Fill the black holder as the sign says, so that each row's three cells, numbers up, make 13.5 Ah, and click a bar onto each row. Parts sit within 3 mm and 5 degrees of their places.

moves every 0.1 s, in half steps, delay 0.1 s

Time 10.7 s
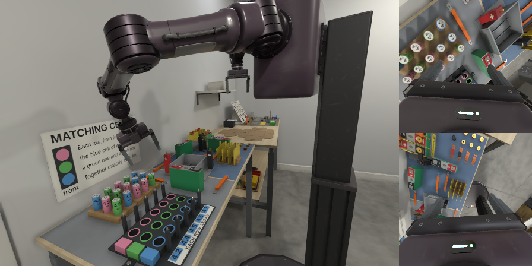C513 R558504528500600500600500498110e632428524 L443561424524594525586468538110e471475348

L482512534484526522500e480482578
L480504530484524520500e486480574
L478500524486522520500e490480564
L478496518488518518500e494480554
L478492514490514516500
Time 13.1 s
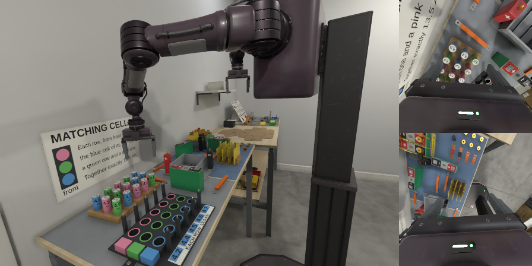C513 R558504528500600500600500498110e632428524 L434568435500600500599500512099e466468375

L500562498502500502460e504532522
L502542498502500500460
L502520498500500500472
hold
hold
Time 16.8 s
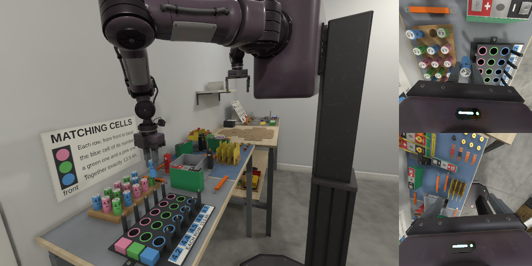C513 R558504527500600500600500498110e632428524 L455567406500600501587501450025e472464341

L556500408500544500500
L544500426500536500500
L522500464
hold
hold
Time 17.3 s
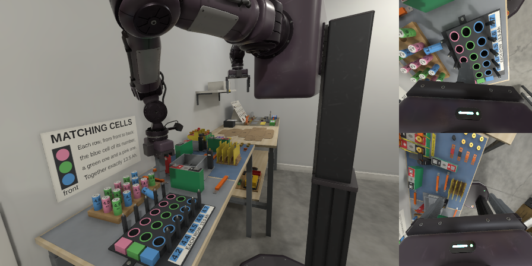C513 R559503527500600500600500498110e632428524 L467567386499600500567501425000e485465322

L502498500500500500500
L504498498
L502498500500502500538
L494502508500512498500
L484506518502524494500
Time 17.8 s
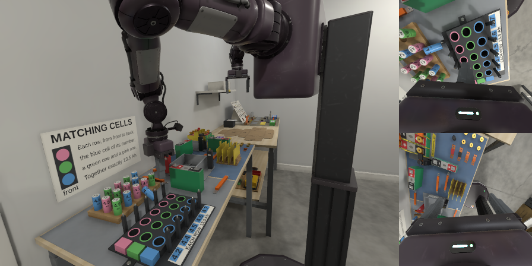C513 R558504527500600500600500498110e632428524 L467567386500600500566500425000e484465322

L474510530502538490500
L468512538500548488500
L466512540500550488500
L466510538502550488500
L468510538502550488500
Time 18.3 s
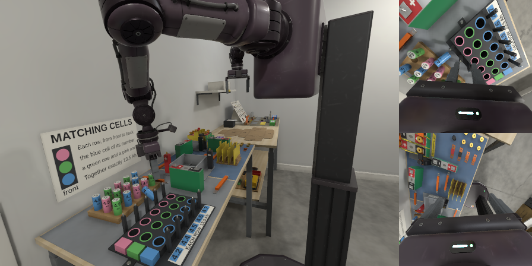C513 R558504528501600500600499498110e632428524 L459570394509600499535496406036e476465334

L468510538502552488500e466494582
L466512538502552488500e468498588
L464510536502550488500e474504588
L470512532502550488500
L474512528502548490500
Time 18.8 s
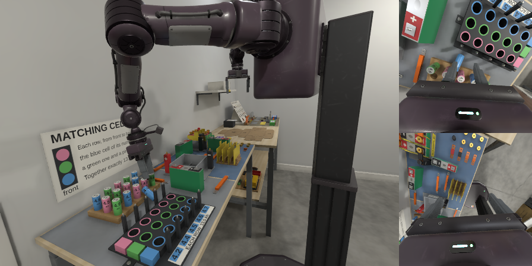C513 R558504527500600500600500498110e632428524 L450574405520598494486496401038e467465356

L482516520500542490500
L488524516500530492500
L496538508502516498500
L504550502
L508548496
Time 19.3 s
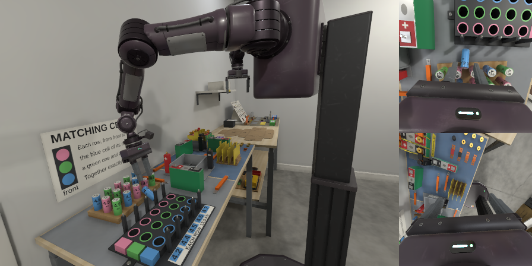C513 R558504528500600500600500498110e632428524 L444579411525596487455500411038e466469373

L510538494e502534512
L506518496500498500500e504526504
Le502512504
L502498498
hold
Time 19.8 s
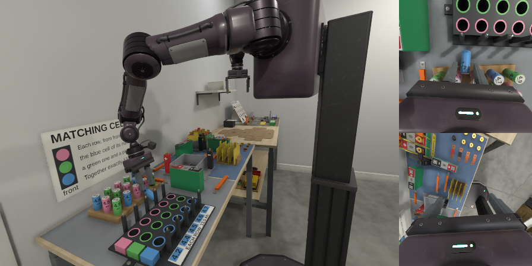C513 R558504528500600500600500498110e632428524 L446588411525596487455500411038e467475374

hold
L506510496
L508524494
L510530494
L510530494
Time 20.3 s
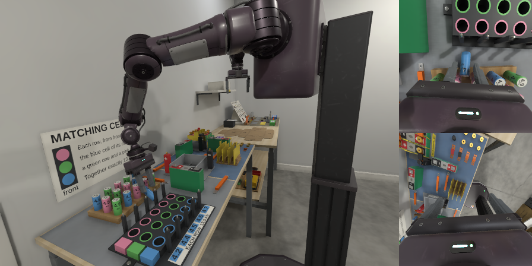C513 R558504528500600500600500498110e632428524 L447591410525596487455500411038e467477374

L510530492
L510526494
L506514496
hold
hold
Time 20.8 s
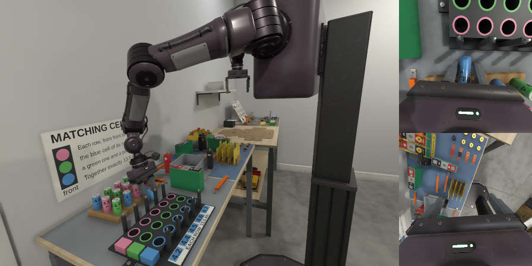C513 R558504528500600500600500498110e632428524 L449599409525596487455500411038e468481375

L504498498500500500462
hold
hold
hold
hold
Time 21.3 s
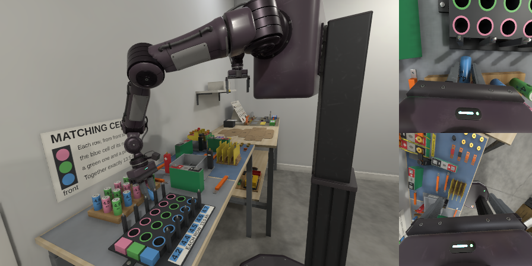C513 R558504528500600500600500498110e632428524 L449598409525596487455500411025e468481375

hold
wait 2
L504482498
L506462496
L508446496
L508436494
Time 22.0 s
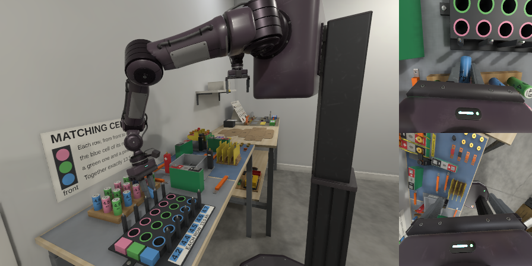C513 R558504528500600500600500498110e632428524 L449595409524596487455500411025e467478373

L506418488
L502410482502502500500
L490434474508506508500
L478468468514510514500
L472488464518514518500
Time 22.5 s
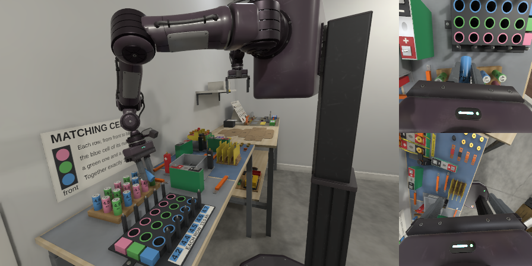C513 R558504528500600500600500498110e632428524 L449575405521597490453501412025e467467359

L470496466522516522500e520484428
L468500462524516524500
L464500460524516524500
L462500458522516524500
L464502456522516524500
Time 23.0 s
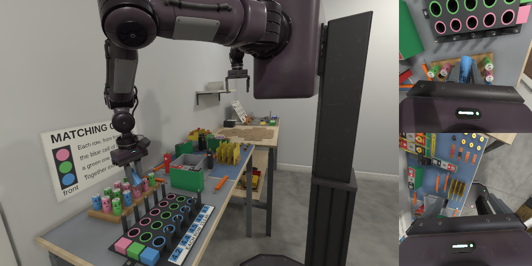C513 R558504527500600500600500498110e632428524 L441574396504600506441507420025e474464338

L464502456522516524500
L464500456522516524500
L464498458524516524500
L464498458524516522500
L466498458522516522500
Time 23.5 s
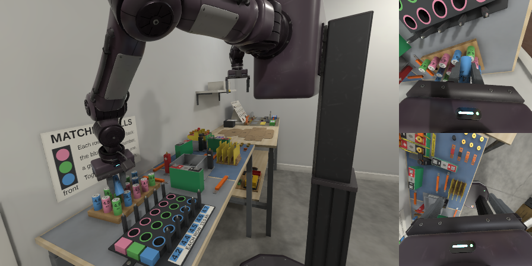C513 R558504527500600500600500498110e632428524 L429575383482594530426508433025e486466320

L466498460522516524500
L470500464524516524500
L472500466524516524500
L478500474522516524500
L482506480520514522500
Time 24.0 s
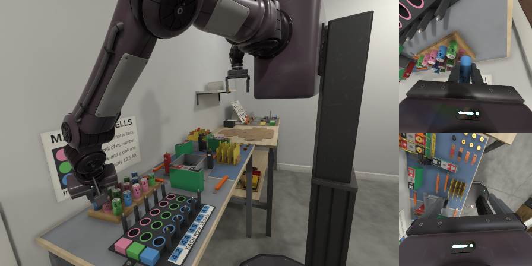C513 R558504527500600500600500498110e632428524 L420575374471581551416505445025e492467315

L484522478512508514500e478522524
L484542474e472534532
L488556482
L496562494
L502554500
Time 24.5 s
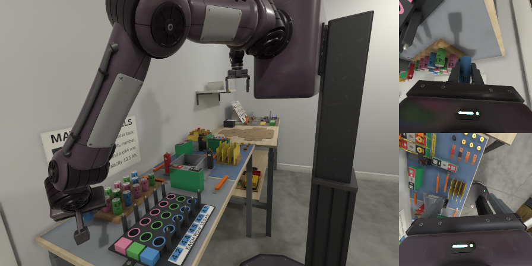C513 R558504527500600500600500498110e632428524 L414585367467570563412500453025e486474321

L504542500
L504522500500500500500
hold
hold
hold
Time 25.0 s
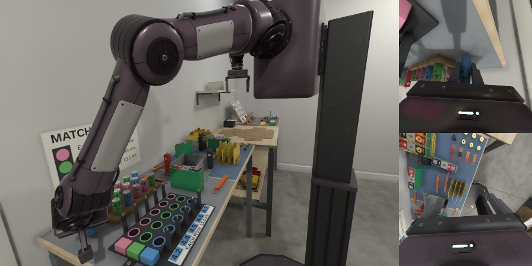C513 R558504527500600500600500498110e632428524 L414594367467570563412501453025e483482327

hold
hold
L502496502
hold
L504496502
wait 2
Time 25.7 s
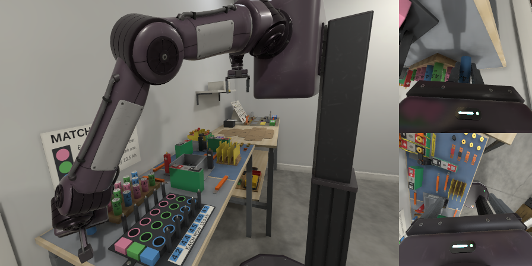C513 R558504527500600500600500498110e632428524 L414594367467571563412500453025e483482327

L502504500
L502510500
L504514500
L504512500
hold
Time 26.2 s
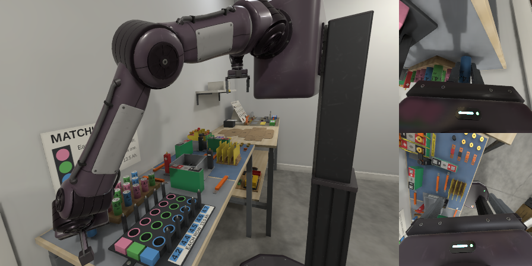C513 R558504527500600500600500498110e632428524 L414597367467571563412500453025e483484328

L502500500
hold
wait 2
L502500500500500500521
hold
hold
